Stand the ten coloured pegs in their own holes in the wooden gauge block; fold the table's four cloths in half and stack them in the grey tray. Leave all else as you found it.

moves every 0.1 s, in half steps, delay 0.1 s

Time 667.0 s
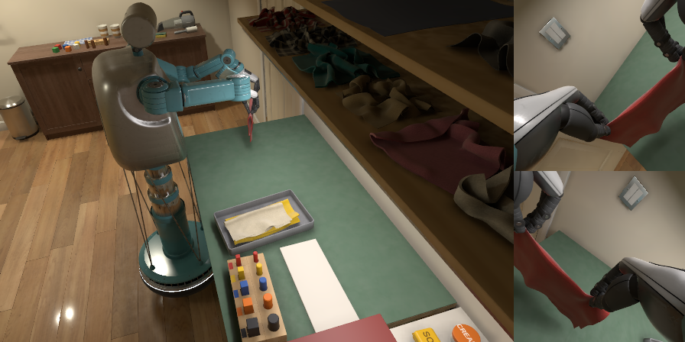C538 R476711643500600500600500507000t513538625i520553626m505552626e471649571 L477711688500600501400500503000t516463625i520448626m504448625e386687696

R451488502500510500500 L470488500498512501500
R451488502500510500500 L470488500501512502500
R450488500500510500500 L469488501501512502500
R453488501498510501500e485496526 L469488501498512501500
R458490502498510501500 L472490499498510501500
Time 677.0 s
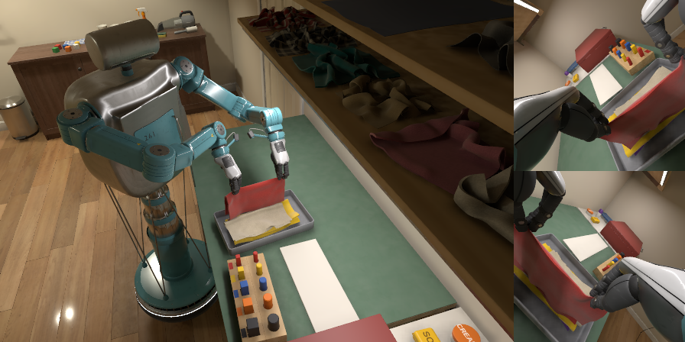C538 R466719505500600500548500412000t511538625i521551626m505553626e417658466 L507719522500600500463500593000t516462625i520448626m504448625e468691606

R507508480 L508508482
R506508485 L507508483
R505506488 L505506488
R502504492 L503504494
hold
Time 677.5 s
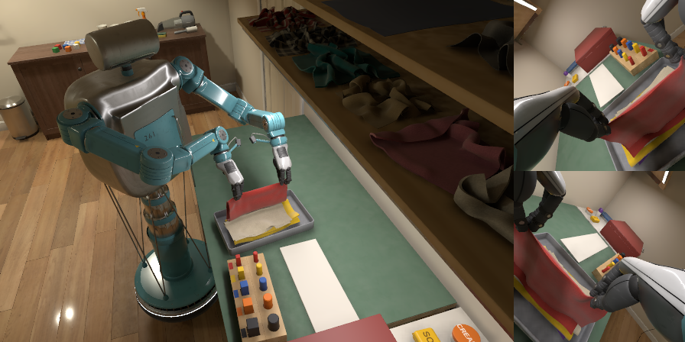C538 R468722500500600500548500412000t511538625i521551626m505553626e416659463 L509722518500600501463500593000t516462625i520448626m504448625e469691601

R500500500
hold
hold
hold
hold
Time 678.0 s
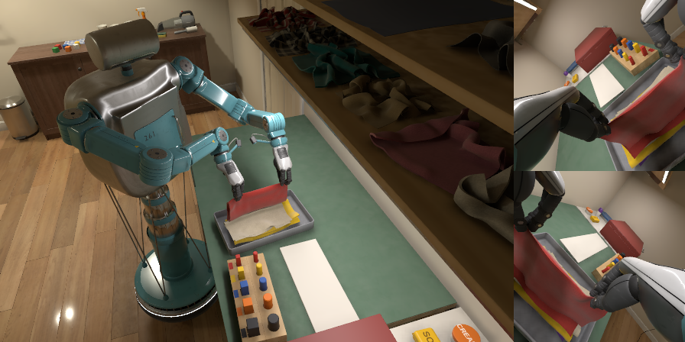C538 R468722500500600500548500412000t511538625i521551626m505553626e416659463 L509722518500600500463500593000t516462625i520448626m504448625e469691601

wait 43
R499500503
R497500506 L497500504
R495500512 L496500509
R494500515 L495500512
R493500517 L494500515498500501500
R490500519e501512511 L493500517
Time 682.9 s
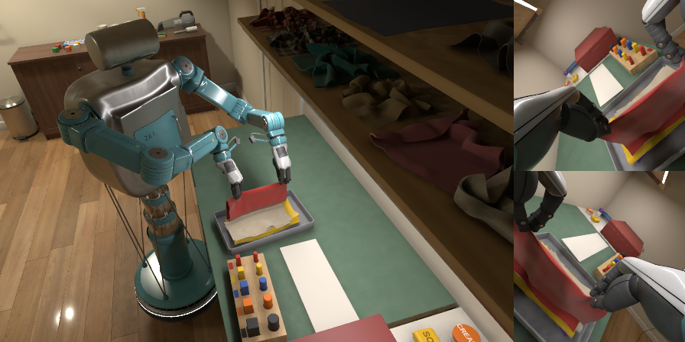C538 R467722502500600500548500412000t511538625i521551626m505553626e416659464 L509722519500600500463500593000t516462625i520448626m504448625e468691603

R489500522500498500500e500518512 L493500517
R491502521e500520512 L492502515500502500500
R494506515e499520510 L495506512
R496510509e496522509 L498508508
R498510505e494520506 L500508504
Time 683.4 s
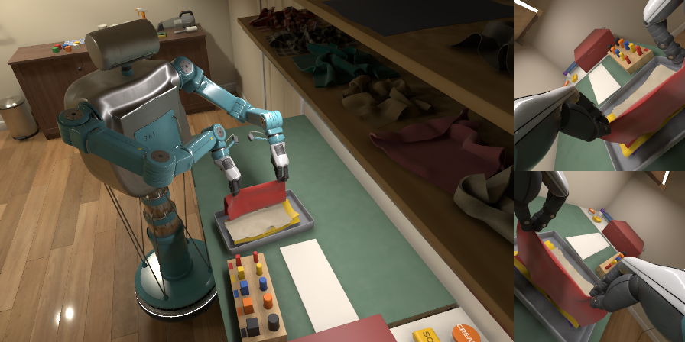C538 R465723507500600500549500413000t511538625i521551626m505553626e416663467 L507723523500600500463500593000t516462625i520448626m504448625e467692607

R499508503e496518505 L499508503
hold
hold
hold
hold
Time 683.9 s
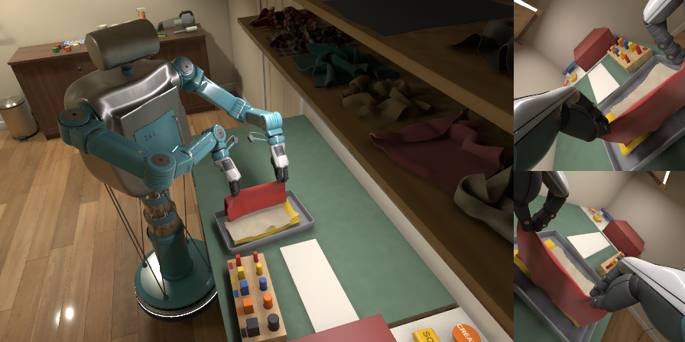C538 R465724508500600500549500413000t511538625i521551626m505553626e415667468 L507724524500600500463500593000t516462625i520448626m504448625e467693608

hold
hold
hold
hold
hold
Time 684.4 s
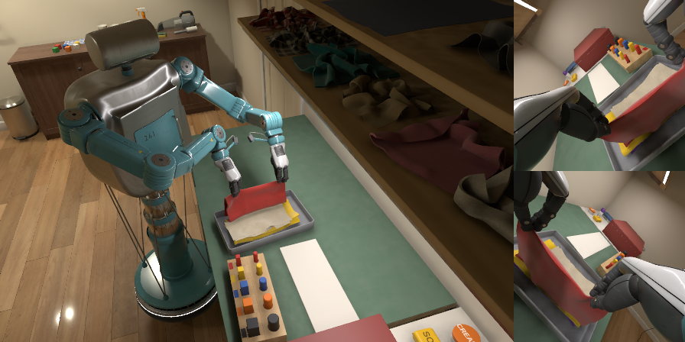C538 R465724508500600500549500413000t511538625i521551626m505553626e415667468 L507724524500600500463500593000t516462625i520448626m504448625e467693608

hold
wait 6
R501504497 L503502496
R502506492 L503504494
R506508485 L505508488
R507510483e492512493 L506512485
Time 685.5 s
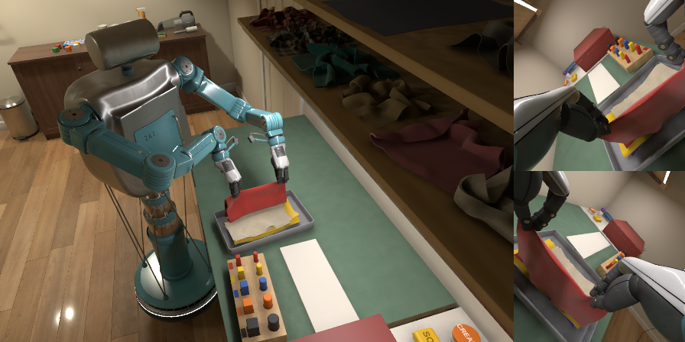C538 R465725506500600500549500413000t511538625i521551626m505553626e415667467 L507724523500600500463500593000t516462625i520448626m504448625e467693607

R508516477500502500500 L508514482500498500500
R509518475 L509516479
R509520475 L510518476
R509520475 L510520476
R509522475 L510522476
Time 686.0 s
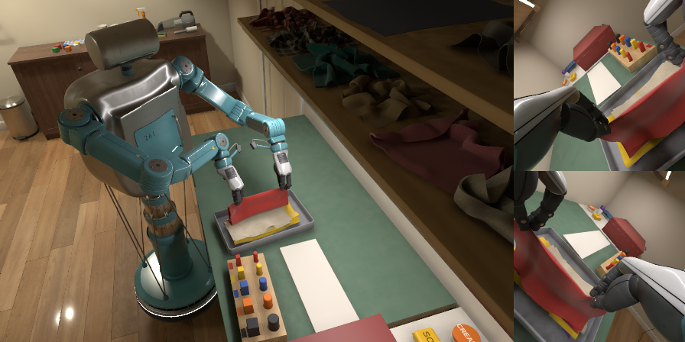C538 R467729500500600500548500412000t511538625i521551626m505553626e413669465 L509729517499600500463500593000t516462625i520448626m504448625e467693602

R510522476 L511522478501500497500
R510522476 L509524479
R510524476 L509524479
R509526479 L509526479
R507526480 L510524481
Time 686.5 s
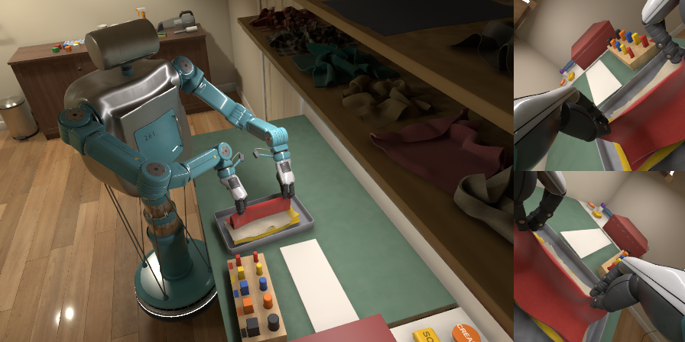C538 R470735494500600500548500412000t511538625i521551626m505553626e411671463 L512735511500600500463500593000t516462625i520448626m504448625e467693595

R507526480 L508526482
R507526480 L508526482
R508526482 L507526480
R507528483 L507526483
R506526485 L506524485
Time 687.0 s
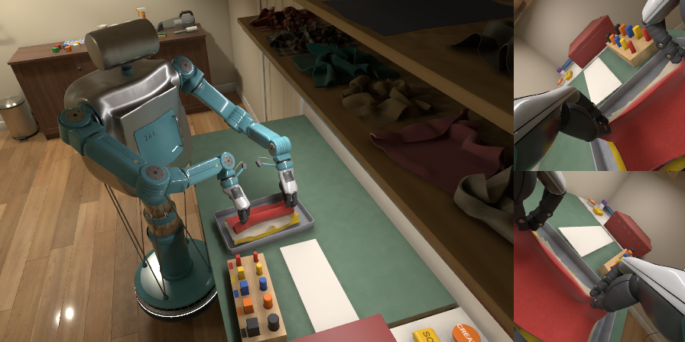C538 R472742489500600500548500412000t511538625i521551626m505553626e410673463 L514742506500600500463500593000t516462625i520448626m504448625e466693589

R503520489 L504520491
R503516494 L503514494
R501512497 L503510496
hold
R500502500
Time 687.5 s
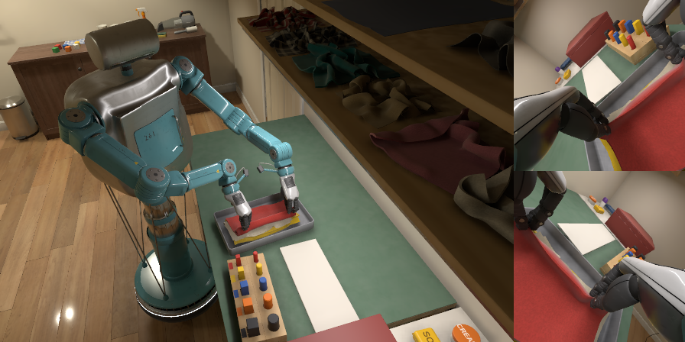C538 R473747487500600500548500412000t511538625i521551626m505553626e409676463 L515746504500600500463500593000t516462625i520448626m504448625e466693585

hold
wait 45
R501500497 L502502499
R501502497 L501502497
R502504495 L502504495
R502504495 L502504495
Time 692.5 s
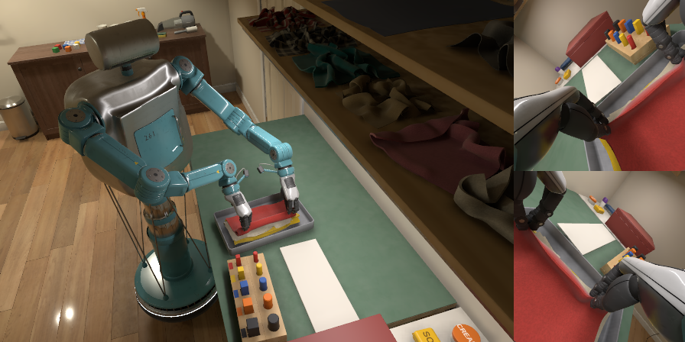C538 R473747487500600500548500412000t511538625i521551626m505553626e409676463 L515746504501600500463500593000t516462625i520448626m504448625e466693585

R502504492 L502504495
R502504492 L502504495499500503500
R503504494 L503504496
R503502496 L503502496500500500500
hold
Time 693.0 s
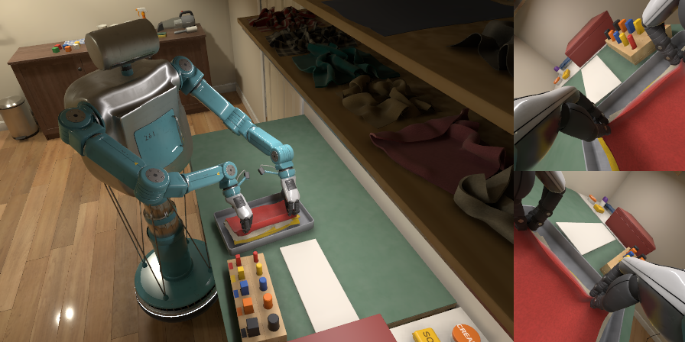C538 R474748485500600500548500412000t511538625i521551626m505553626e408676463 L516747503499600500463500593000t516462625i520448626m504448625e466692583

R500500500
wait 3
Rt507524490i499487494m499494496 Lt501478491i499513494m500504497
Rt505505497i500505500m499506499 Lt500496496i501496499m500493499
Rt505489499i500516499m499512499 Lt499511499i501485500m500488499
Rt504485500i500517501m500514500 Lt499515500i501483500m500486500
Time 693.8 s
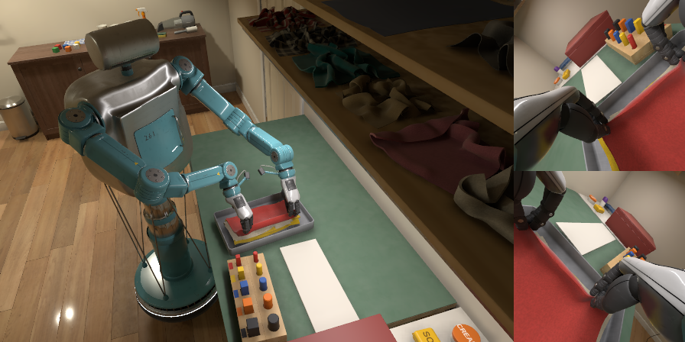C538 R474748485500600500548500412002t512539624i521555626m504557625e408676463 L516747503500600500463500593003t516462624i520444626m504444624e466692582

Rt502483500i500515499m500513500 Lt499515501i501486500m500487501
Rt500492500i500506499m500507500 Lt500507501i500494500m500493501
Rt500498500i500502499 Lt500502500i500499500
hold
hold
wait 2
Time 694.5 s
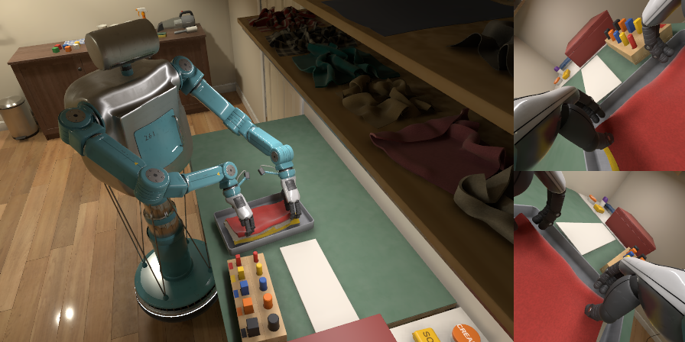C538 R474748485500600500548500412033t515523624i521571625m504571625e408676463 L516747503500600500463500593032t515476624i521429626m504430625e466692582

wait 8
R499494498t500495500i500505500m500505500 L500494500t500504500i500496500m500496500
R499486498t500491500i500509500m500508500 L500486500t500509500i500491500m500491500
R500476500 L500478500
R501468502500498500500 L501472502
R499460503 L499464503
R497456506 L498458505
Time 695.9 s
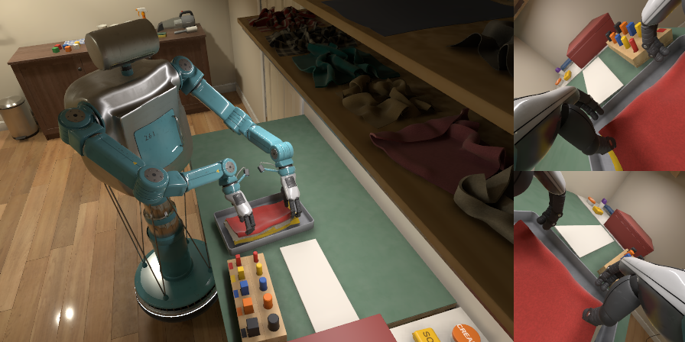C538 R474744485500600500548500412049t515515624i521579625m504579625e408674461 L516743503500600500463500593049t515485624i521421626m504421625e466692583

R492458515 L494458515
R488462525 L489462526
R488464532 L486466533
R487464534 L486466533
R486466533e514484508 L486466533
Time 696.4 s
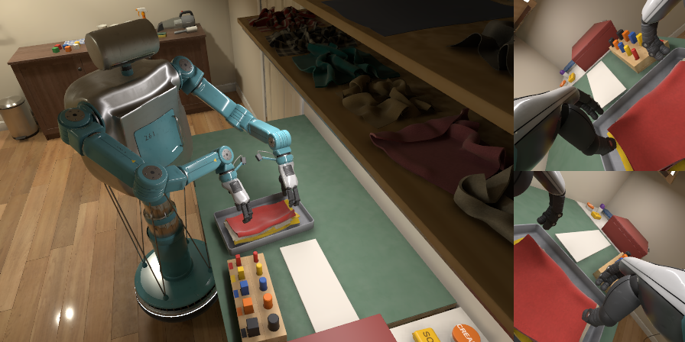C538 R472733490500600500549500413050t515514624i521579625m504579625e409671460 L514733507500600500463500593050t515485624i521421626m504421625e468692590

R486466533 L486466533
R488470529 L489470531
R489476526 L491476525
R492482518 L492482518
R495486512 L495486512
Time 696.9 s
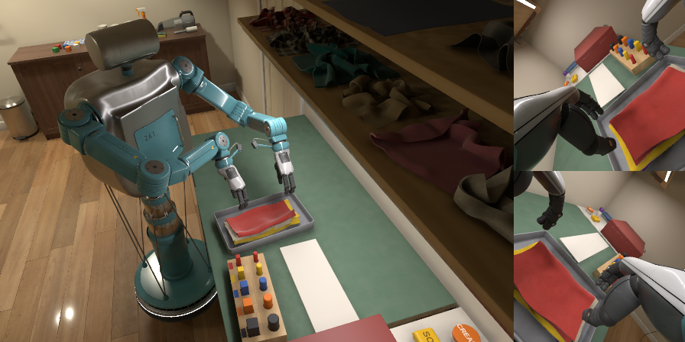C538 R469725498500600500549500413050t515514624i521579625m504579625e412668462 L510725515500600500463500593050t515485624i521421626m504421625e468692599

L497492506
R499498503
hold
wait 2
R496496500500498500500t500495500i500505500m500506500 L495496507t500505500i500496500m500495500
R490490503500496500500t500489500i500511500m500511500 L491490516500496500500t500511500i500490500m500490500
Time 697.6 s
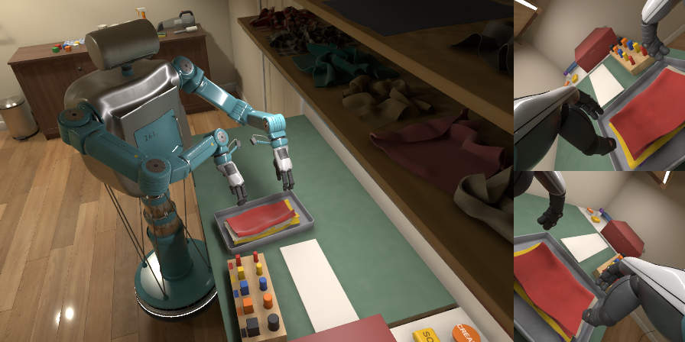C538 R468723499500600500549500413050t515514624i521579625m504579625e413668463 L510723517500600500463500593050t515485624i521421626m504421625e468692601

R485484506500494500500t500485500i500515500m500515500 L485484526500492500500t500515500i500485500m500485500
R481478508500490500500t500484500i500516500m500517500 L481478536500488500500t500517500i500483500m500483500
R476472506500488500500t500484499i500513500m500517500 L475474546500484500500t500516499i500484499m500483500
R473468508498486501500m500511500e500470479 L467468552500482500500t500511498
R472468511500486500500i500505499e506456481 L463468554500482500500
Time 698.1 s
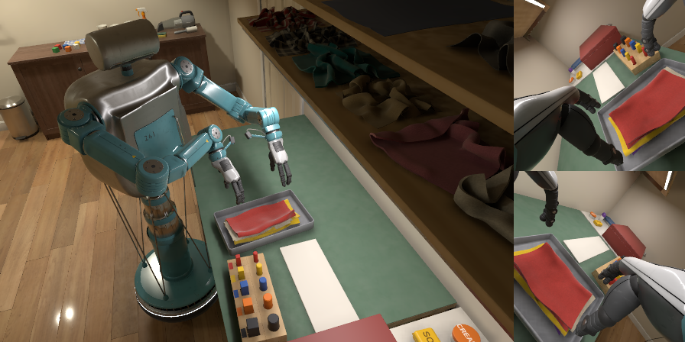C538 R464718501500600500555500416093t515493624i521601625m504601625e412666460 L505718525500600500455500589093t515507624i521398625m504399626e467692609

R473468510500486500500e504452482 L464468556501484502500
R476468506501486502500e503450485 L464468556501484502500
R479468507499486503500t500499500e504448486 L462468552502484499500
R481472508499488503500e504456491 L466474546502484499500
R483476507501490502500e501466493 L474478539501488502500
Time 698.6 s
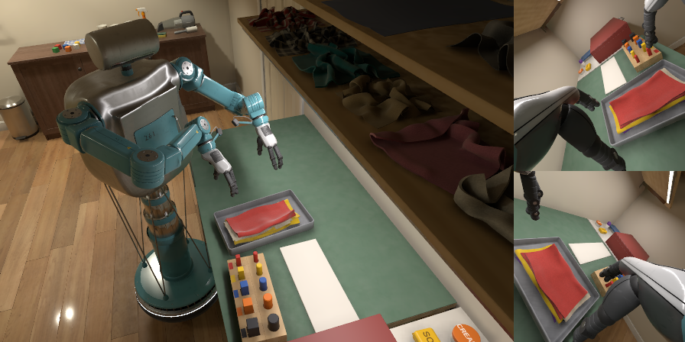C538 R457710503500600500565499424096t515488623i521606624m504606625e413654455 L496709539501600499442501581096t515512623i521396625m504394626e463692622

R489482504500492500500 L480482529501490502500
R492488502500494500500 L485488519501494502500
L492494511
L497498504
L500500500500500500500
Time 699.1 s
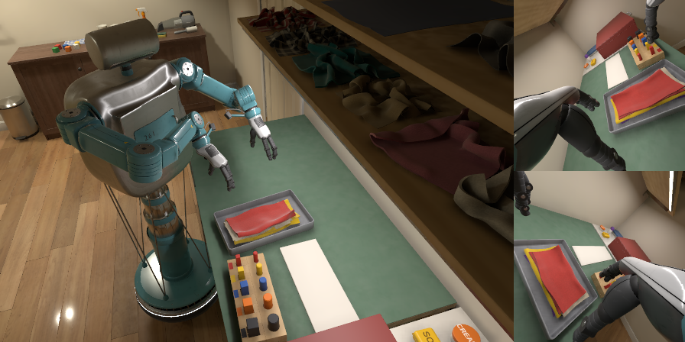C538 R454706504500600500570500429096t515488623i521606624m504606625e412649454 L491705546500600500436500576096t515512623i521396625m504394626e461690628

hold
hold
hold
hold
hold
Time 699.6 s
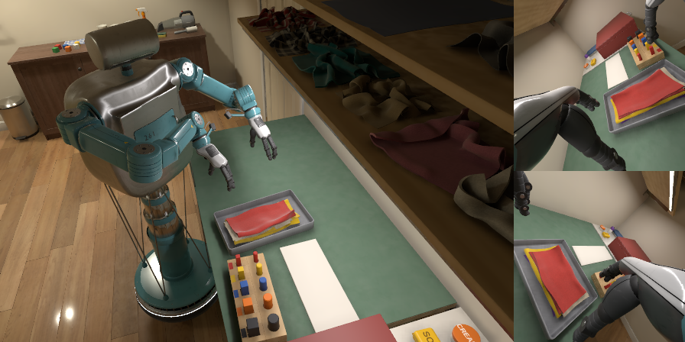C538 R454706504500600500570500429096t515488623i521606624m504606625e413649454 L491705546500600500436500576096t515512623i521396625m504394626e461690628

hold
hold
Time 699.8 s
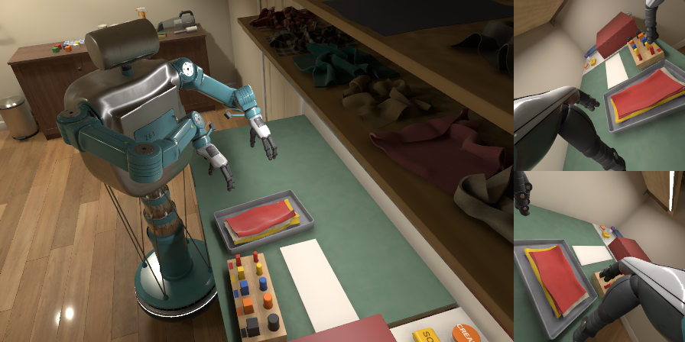C538 R454706504500600500570500429096t515488623i521606624m504606625e413649454 L491705546500600500436500576096t515512623i521396625m504394626e461690628

hold
hold
hold
hold
hold
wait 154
done
